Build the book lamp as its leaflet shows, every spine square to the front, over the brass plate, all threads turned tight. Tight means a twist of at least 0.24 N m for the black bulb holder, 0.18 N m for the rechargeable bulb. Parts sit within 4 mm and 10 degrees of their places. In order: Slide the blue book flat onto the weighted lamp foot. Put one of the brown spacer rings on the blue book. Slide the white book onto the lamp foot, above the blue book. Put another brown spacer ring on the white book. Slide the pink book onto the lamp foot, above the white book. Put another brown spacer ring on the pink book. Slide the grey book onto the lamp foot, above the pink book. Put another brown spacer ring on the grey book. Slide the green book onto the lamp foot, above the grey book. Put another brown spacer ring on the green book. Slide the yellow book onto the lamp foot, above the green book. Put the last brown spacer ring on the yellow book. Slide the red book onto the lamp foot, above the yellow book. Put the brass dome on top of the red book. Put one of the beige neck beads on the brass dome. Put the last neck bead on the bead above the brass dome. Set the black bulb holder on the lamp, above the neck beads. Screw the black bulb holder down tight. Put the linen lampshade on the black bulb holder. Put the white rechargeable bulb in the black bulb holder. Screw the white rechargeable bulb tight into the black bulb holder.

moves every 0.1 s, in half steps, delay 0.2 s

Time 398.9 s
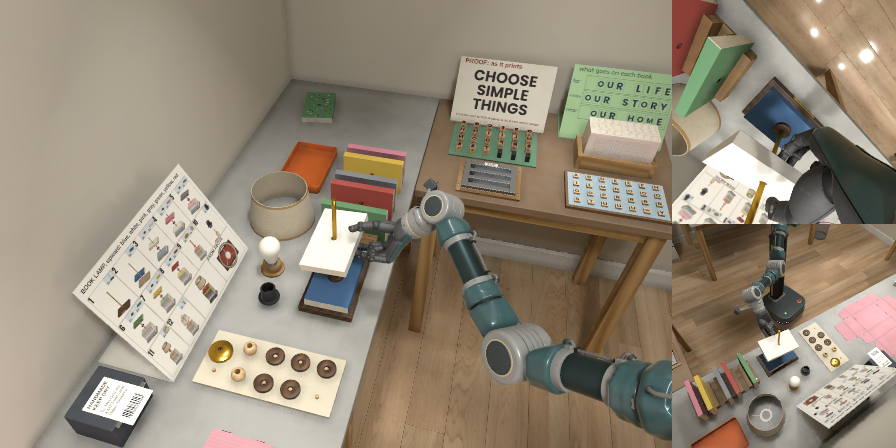C544 R506721463402514515513599496043t515518624i524577626m507577625r490541564l478540559e577704378

R501558497499502494500
R500546496i500499500r500499501
R501532497
R503528496
R504518498
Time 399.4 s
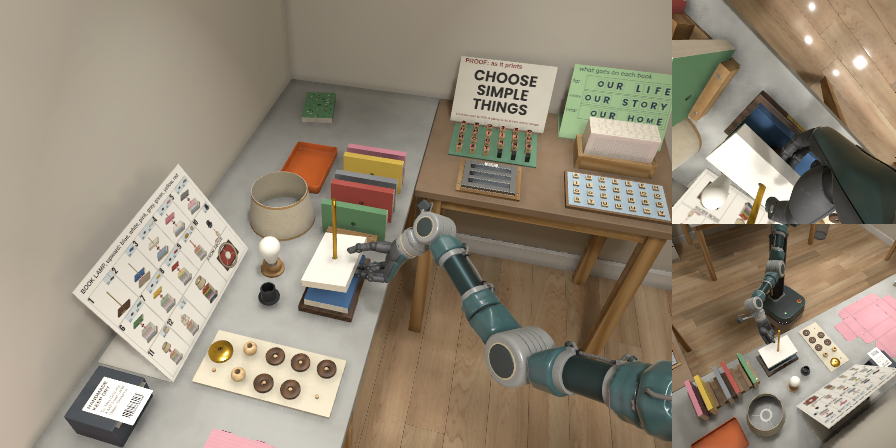C544 R506737463403518516517598495042t515518624i524576626m506575625r490540566l478540559e578705378

R503508496m501499500
hold
hold
R507504496
R513510495m500500499
